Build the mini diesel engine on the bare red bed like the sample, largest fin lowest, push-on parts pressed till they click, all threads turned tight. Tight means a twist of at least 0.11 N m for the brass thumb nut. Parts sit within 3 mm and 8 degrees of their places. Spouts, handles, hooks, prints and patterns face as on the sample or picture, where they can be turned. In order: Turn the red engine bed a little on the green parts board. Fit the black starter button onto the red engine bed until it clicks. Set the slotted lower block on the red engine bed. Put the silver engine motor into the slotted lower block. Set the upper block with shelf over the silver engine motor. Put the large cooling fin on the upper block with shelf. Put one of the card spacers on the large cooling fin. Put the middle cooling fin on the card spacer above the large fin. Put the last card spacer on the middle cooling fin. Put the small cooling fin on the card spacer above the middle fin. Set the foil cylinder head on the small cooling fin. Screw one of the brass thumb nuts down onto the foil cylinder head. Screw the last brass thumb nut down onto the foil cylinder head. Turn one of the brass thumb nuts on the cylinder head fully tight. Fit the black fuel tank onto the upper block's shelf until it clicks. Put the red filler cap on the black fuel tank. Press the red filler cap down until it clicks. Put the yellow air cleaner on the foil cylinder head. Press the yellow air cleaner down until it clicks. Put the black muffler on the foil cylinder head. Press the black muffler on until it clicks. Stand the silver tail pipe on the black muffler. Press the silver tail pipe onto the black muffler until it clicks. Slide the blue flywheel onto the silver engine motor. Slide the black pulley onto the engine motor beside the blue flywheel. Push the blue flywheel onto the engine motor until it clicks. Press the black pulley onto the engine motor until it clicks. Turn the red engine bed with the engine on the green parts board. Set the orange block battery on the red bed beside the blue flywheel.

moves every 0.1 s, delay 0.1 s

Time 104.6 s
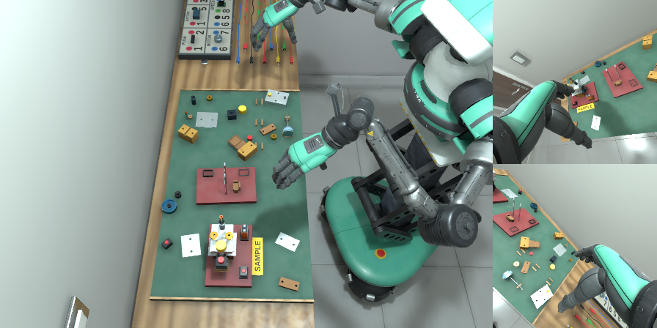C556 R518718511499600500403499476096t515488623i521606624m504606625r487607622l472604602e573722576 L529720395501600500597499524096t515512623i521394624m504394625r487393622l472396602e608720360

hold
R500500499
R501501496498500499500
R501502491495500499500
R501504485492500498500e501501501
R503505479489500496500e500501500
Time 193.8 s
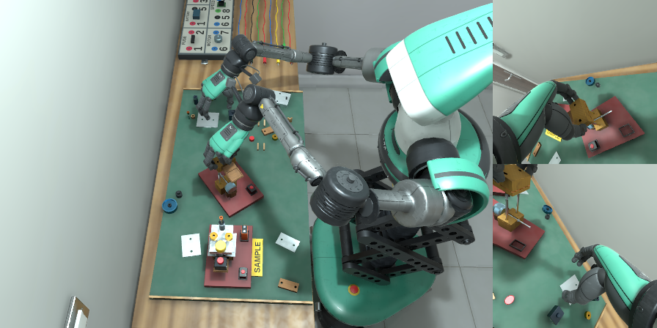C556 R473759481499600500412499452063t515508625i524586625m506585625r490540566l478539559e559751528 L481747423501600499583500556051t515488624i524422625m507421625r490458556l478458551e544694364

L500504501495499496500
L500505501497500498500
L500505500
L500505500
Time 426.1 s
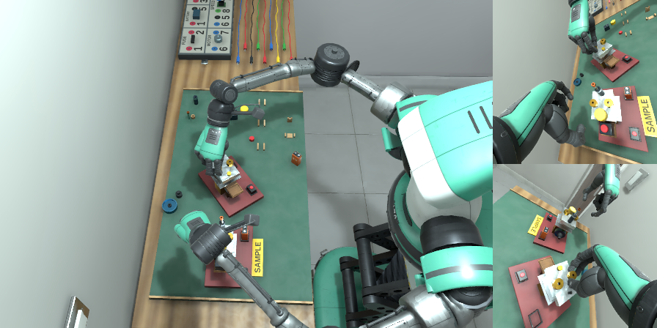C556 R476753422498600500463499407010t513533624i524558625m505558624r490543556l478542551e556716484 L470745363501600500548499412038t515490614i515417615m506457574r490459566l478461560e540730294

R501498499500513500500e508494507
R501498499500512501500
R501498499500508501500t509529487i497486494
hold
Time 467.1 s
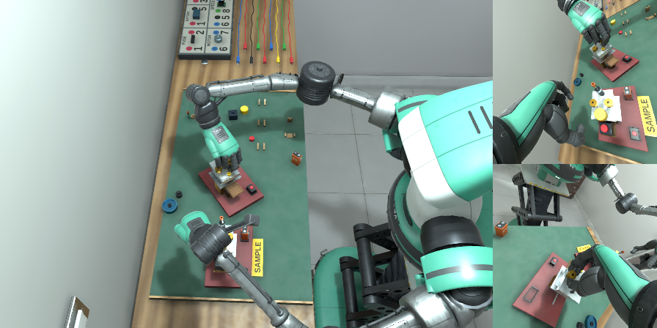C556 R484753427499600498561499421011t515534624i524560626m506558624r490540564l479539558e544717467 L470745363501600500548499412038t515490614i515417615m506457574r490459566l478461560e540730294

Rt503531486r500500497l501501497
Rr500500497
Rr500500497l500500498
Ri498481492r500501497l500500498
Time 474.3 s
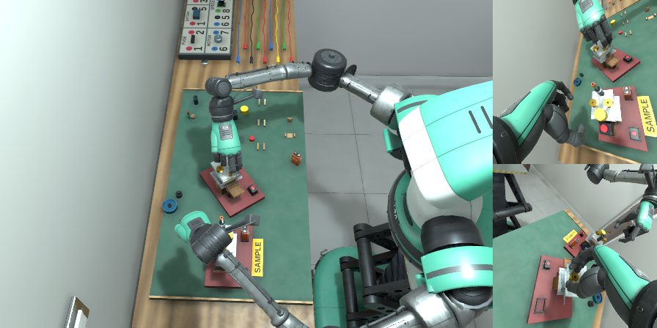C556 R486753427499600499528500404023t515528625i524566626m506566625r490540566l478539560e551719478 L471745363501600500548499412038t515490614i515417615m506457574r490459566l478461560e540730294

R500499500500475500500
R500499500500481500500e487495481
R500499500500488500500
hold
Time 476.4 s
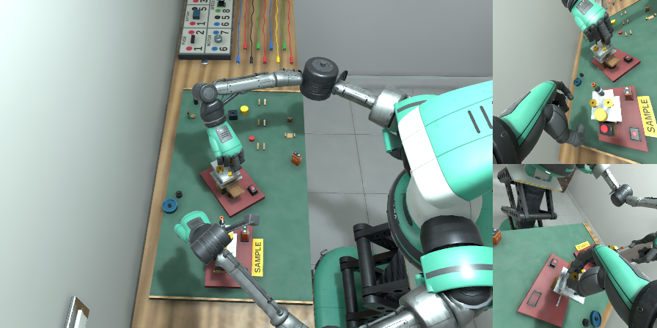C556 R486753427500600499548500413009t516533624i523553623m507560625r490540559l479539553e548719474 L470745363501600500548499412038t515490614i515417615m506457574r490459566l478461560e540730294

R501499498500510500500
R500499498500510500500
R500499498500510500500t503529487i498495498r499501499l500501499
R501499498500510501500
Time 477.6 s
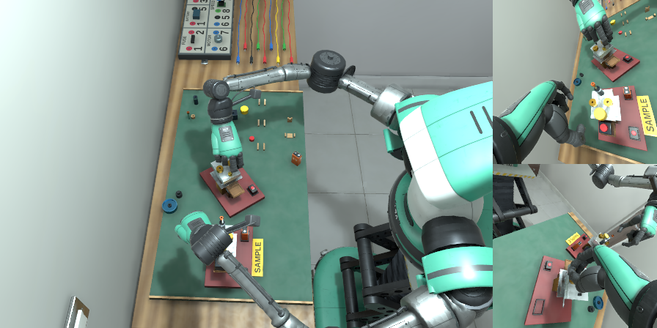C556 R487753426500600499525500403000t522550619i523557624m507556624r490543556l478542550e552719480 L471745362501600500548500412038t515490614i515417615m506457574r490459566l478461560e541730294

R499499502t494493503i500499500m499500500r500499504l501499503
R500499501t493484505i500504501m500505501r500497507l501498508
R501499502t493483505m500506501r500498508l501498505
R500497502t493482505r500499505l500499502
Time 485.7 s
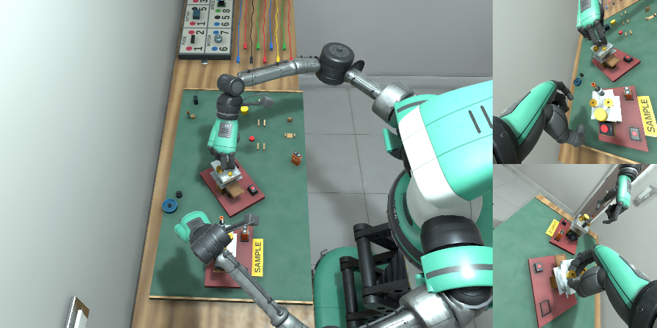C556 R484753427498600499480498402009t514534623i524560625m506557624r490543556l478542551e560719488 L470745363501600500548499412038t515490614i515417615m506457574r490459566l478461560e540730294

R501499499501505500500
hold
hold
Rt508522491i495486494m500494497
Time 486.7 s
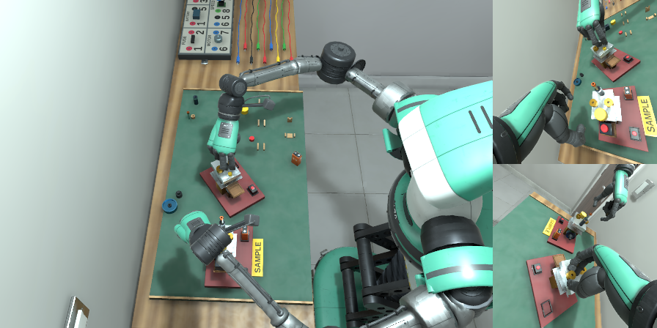C556 R484753427498600499476499403015t514530624i527562625m506560625r490543556l478542551e561719489 L471745363501600500548499412038t515490614i515417615m506457574r490459566l478461560e540730294

Rt501498499m500503500
Rm500501500
Rt500501500i499501500m500501500r500499502l500499501
Rt500501501i498500500m500501500r500497503l501497503
Rm500502500r500499505l500499504
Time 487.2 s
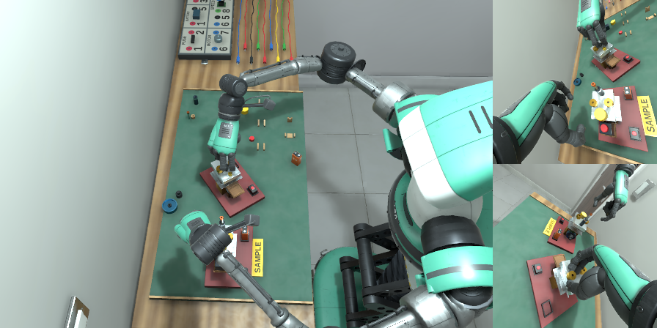C556 R484753427498600500476499403019t515529624i526564625m506562625r490542557l478541551e561719489 L471745362501600500548499412038t515490614i515417615m506457574r490459566l478461560e540730294

Rr500499503l500499503
R500499500r500500502l500500502 L500498500
R500493500r500500502l501500502 L500492500
R500486500r500500502 L500485500
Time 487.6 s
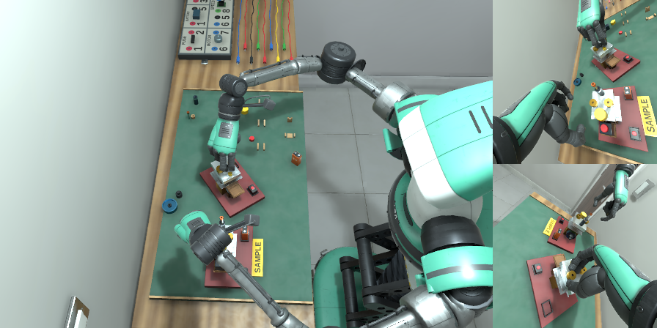C556 R484753427499600500476499403019t515530624i525564625m506564625r490541561l478540555e561719489 L470745362501600500548499412038t515490614i515417615m506457574r490459566l478461560e540729295

R500479500r500500502l501500502 L501481500
R500475499i499500500r500500502l500500502e498488497 L501483500
R501476499r500500502 L501489500
R501483500r500500502l500500502
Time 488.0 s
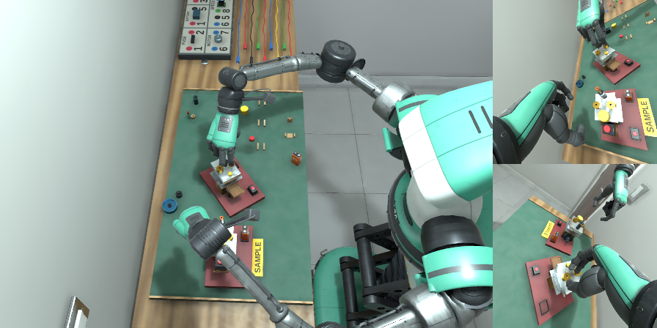C556 R484744427498600499476499403019t515530624i524564625m506564625r490541564l479540558e560715488 L470738363501600500548500412038t515490614i515417615m506457574r490459566l478461560e539726296

R500492500 L500499500
Rr500499501
R500499500r500499501
hold
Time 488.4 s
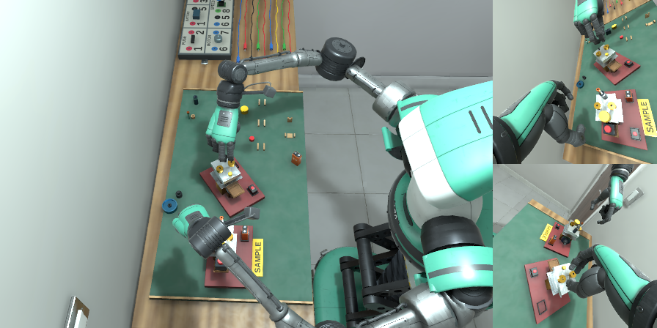C556 R484741427499600500476499403019t515530624i524564625m506564625r490540566l478540559e560714487 L470738363501600500548499412038t515490614i515417615m506457574r490459566l478461560e539726296

Rl500499500
B500496500
B500490500
B500482500
B500475500
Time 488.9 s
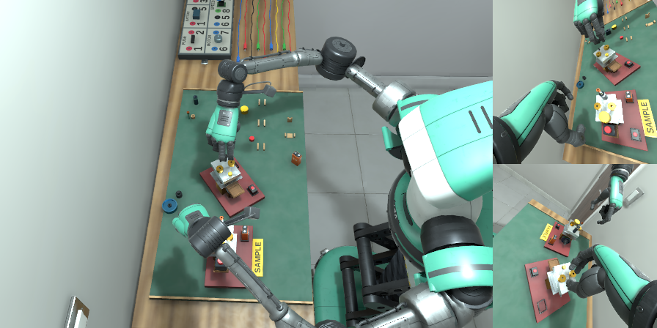C556 R484741429498600500476500403019t515530624i524564625m506564625r490540566l478539559e560714491 L470738364501600500548500412038t515490614i515417615m506457574r490459566l478461560e539726300

B500467500
B500461500
B500455500
B500449500
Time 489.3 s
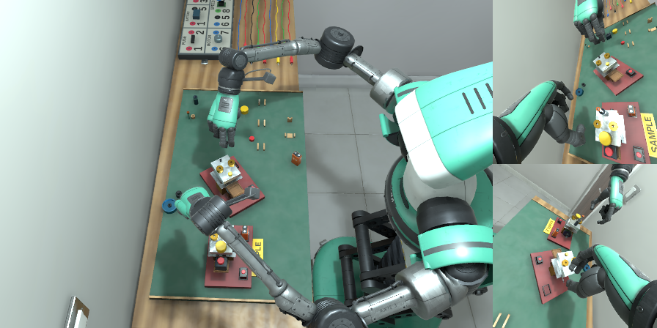C556 R485741443498600500476499403019t515530624i524564625m506564625r490540566l478539559e560714506 L471738379501600500548500412038t515490614i515417615m506457574r490459566l478461560e540726315

B500444500
B501440500
B501437500
B500435500
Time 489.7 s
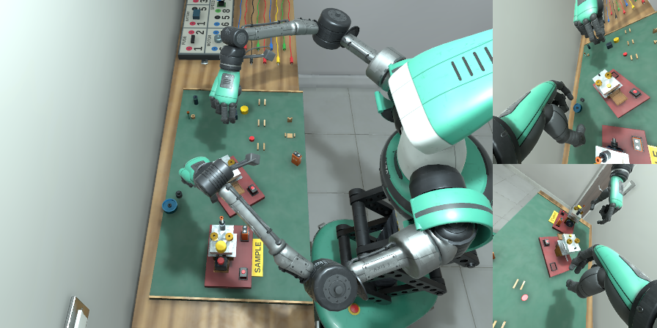C556 R485741467498600500476499403019t515530624i524564625m506564625r490540566l478539559e560714531 L471738402501600500548500412038t515490614i515417615m506457574r490459566l478461560e540726339

B500433500
B500432499
B500432499
B500433500
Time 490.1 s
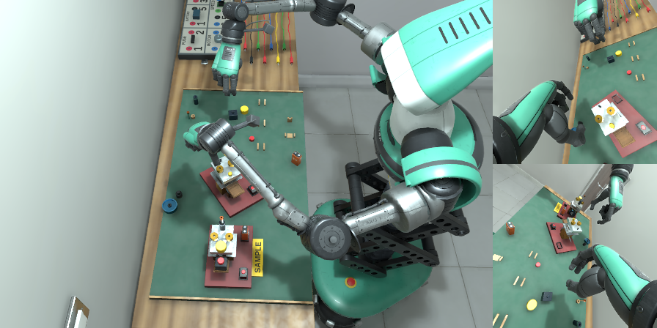C556 R486741495498600500476499403019t515530624i524564625m506564625r490540566l478539559e561714559 L472738430501600500548500412038t515490614i515417615m506457574r490459566l478461560e541726367

B501435500
B501438500
B500442500
B500446500
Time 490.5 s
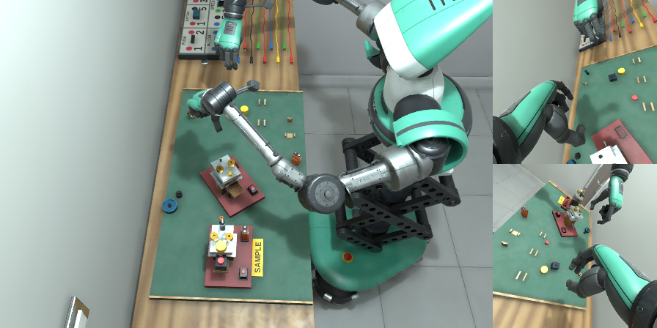C556 R486741521499600499476499403019t515530624i524564625m506564625r490540566l478539559e562714584 L472738457501600500548499412038t515490614i515417615m506457574r490459566l478461560e541726393

B500451500
B500456500
B500462500
B500469500
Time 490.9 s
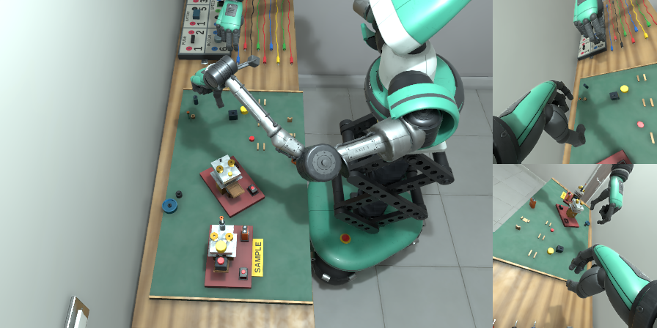C556 R487741541498600499476499403019t515530624i524564625m506564625r490540566l478539559e562714603 L473738477501600500548499412038t515490614i515417615m506457574r490459566l478461560e541726411

B500477500
B500484500
B500492499
hold
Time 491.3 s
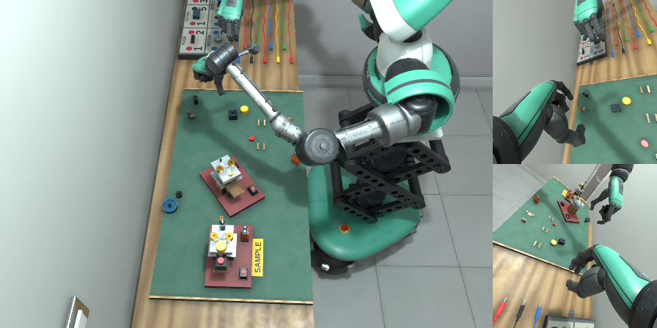C556 R487741550498600499476499403019t515530624i524564625m506564625r490540566l478539559e562714610 L473738486501600500548499412038t515490614i515417615m506457574r490459566l478461560e541726419

hold
hold
hold
hold
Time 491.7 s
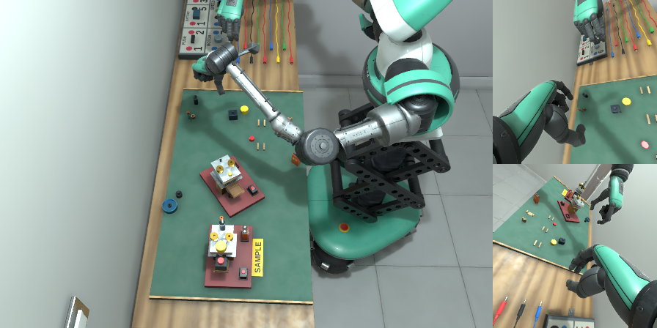C556 R487741550498600500476499403019t515530624i524564625m506564625r490540566l478539559e562714610 L473738485501600500548500412038t515490614i515417615m506457574r490459566l478461560e541726419

Li500499501
Lt500503503i501496504m500500505
Lt501509508i503488509m499494525
Lt501516509i505485509m498470545
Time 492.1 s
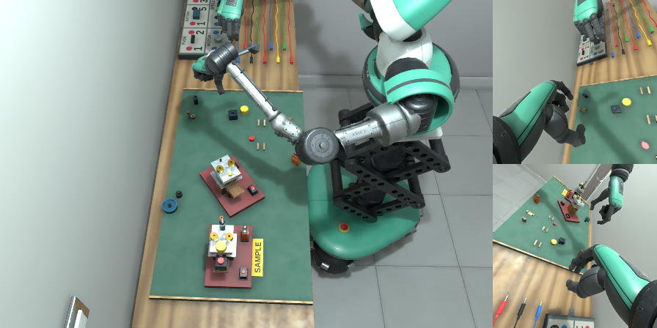C556 R487741550498600500475499403019t515530624i524564625m506564625r490540566l478539559e562714610 L473738485501600500548499412041t515492616i516414618m506457578r490459566l478461560e541726419

Lt500517506i506486505m501446543
Lt501512502i505492501m502444525
Lt499507499m500466505
Lm500485499
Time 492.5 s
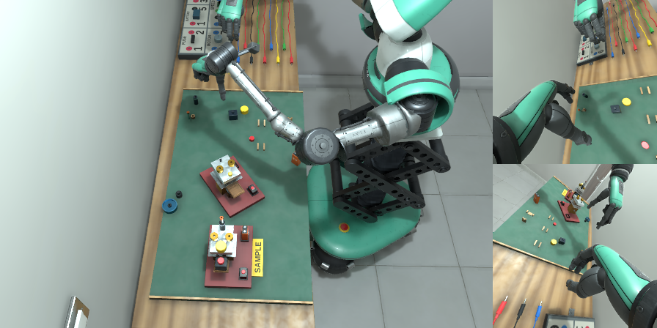C556 R487741550498600500475499403019t515530624i524564625m506564625r490540566l478539559e562714610 L473738485501600500548499412096t516510624i523395625m506403626r490459566l478461560e541726419

hold
hold
hold
L505505504500496500500t500490502i500505501m500506501
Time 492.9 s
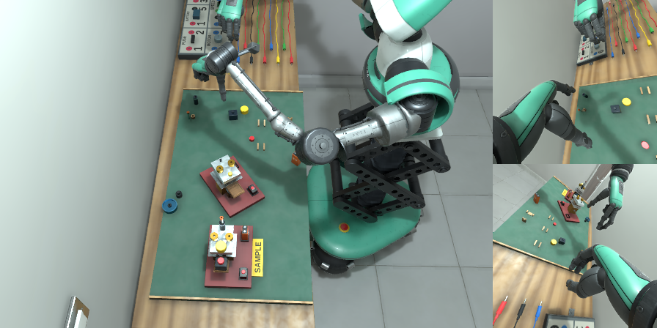C556 R487741550498600500475499403019t515530624i524564625m506564625r490540566l478539559e562714610 L473738485501600500548499412096t515512623i524395625m506394625r490459566l478461560e541726419

L509511507500490499500t500485502i500510501m500512501
L512516510501482499500t500484501i500511500m500513500
L513518511502476499500t500489500m500511500
L514519511502472499500t500490500i500507499m500511500
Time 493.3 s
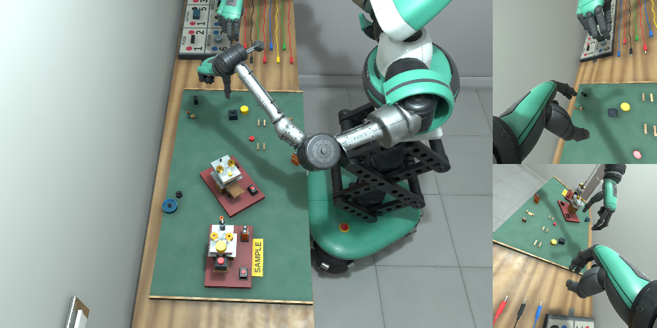C556 R487741550499600499475499403019t515530624i524564625m506564625r490540566l478539559e562714610 L477744489502600501566500425073t515495625i523408625m506408625r490459566l478461560e544730415

L513519511502471498500t500488500i500511500m500512500
L512519510502471498500t500489500i500512500m500512500
L510521509502471499500t500497500i500511500m500505500
L509522507502471499500t500498500i500505500m500505500
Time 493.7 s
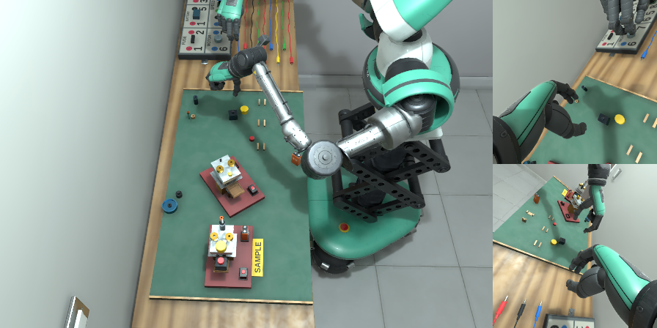C556 R487741550499600500475499403019t515530624i524564625m506564625r490540566l478539559e562714610 L482752493502600504591500458048t515484625i523421625m506421626r490459566l478461560e545734413

L508523507502471499500t500501500i501500500m500501500e498506507
L507523506502471499500t500495499i500501500m500504499r500500499l500500499e497506509
L506526505502472499500t500499500i500502500m500501500r500501500l501500500e497508511
L505531503501479500500t500497500m500503500
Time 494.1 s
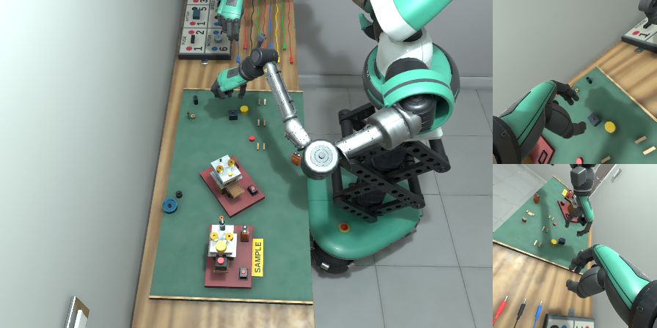C556 R487741550498600500475499403019t515530624i524564625m506564625r490540566l478539559e562714610 L485762496501600508600499498044t515482624i524423625m506424625r490460566l479461559e544737417

L503534502501487500500t499500500m500500501
L502531501
L501522500500498500500t500501500m500499500
L500511500
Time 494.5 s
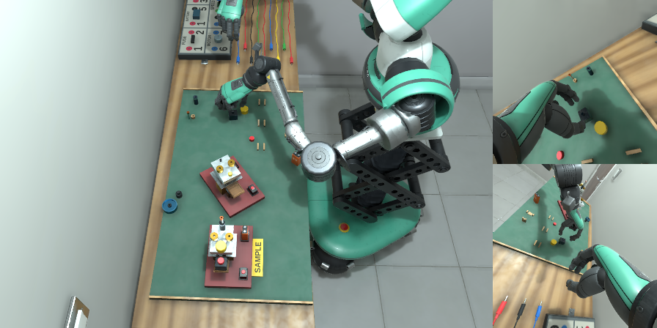C556 R487741550499600500476499403019t515530624i524564625m506564625r490540566l478539559e562714610 L486774496500600508600499509043t515482624i524424625m506424626r490460566l479461560e545743418

hold
hold
L501500500
hold
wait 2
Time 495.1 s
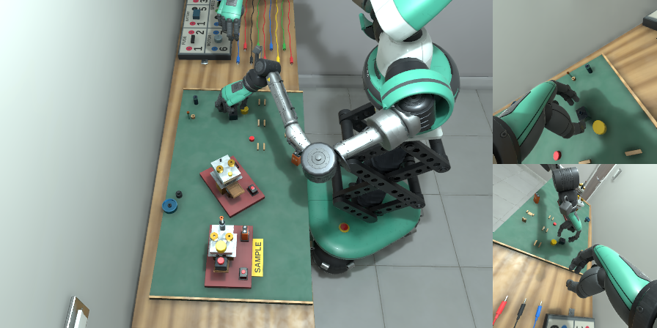C556 R487741550498600500475499403019t515530624i524564625m506564625r490540566l478539559e562714610 L486775496500600508600499510043t515482624i524424625m506424626r490460566l479461560e545743418

L500504499
L499509499
L499513499
L500513499
L500513499
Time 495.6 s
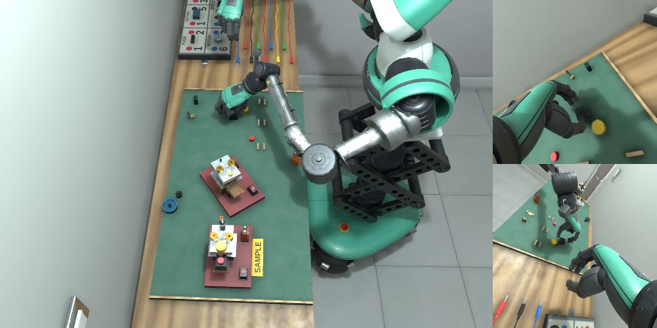C556 R487741550498600500475499403019t515530624i524564625m506564625r490540566l478539559e562714610 L485779496500600508600499510043t515482624i524424625m506424626r490460566l479461560e546745417

L500511500
L500506500
hold
hold
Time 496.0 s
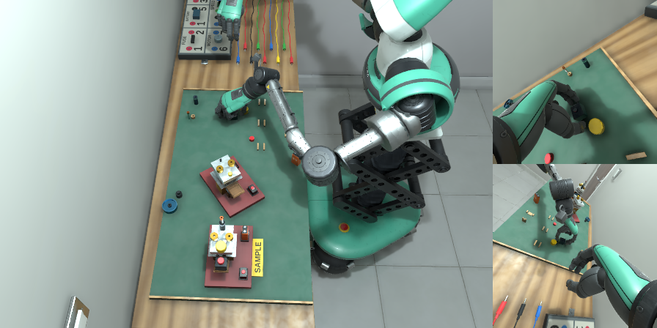C556 R487741550498600500475499403019t515530624i524564625m506564625r490540566l478539559e562714610 L485783496500600508600499510043t515482624i524424625m506424626r490460566l479461560e547746417

Lt500497500i500503500m500503500
Lt500495500i500505500m500505500
Lt500495500i500505500m500505500
Lt500495500i500505500m500505500
Lt500496500i500505500m500505500
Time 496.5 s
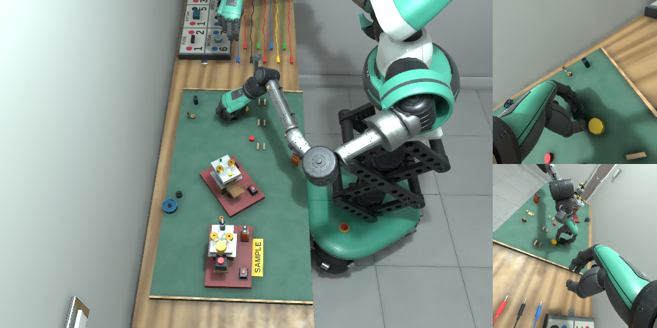C556 R487741550498600500475499403019t515530624i524564625m506564625r490540566l478539559e562714610 L485783496500600508600499510034t515478625i524429625m506429626r490460566l479461560e547746417

Lt500496500i500505500m500505500
Lt500495500i500505500m500506500
Lt500498500i500501500m500501500
Lt501488497i499505499m500505498r500499498l500499499
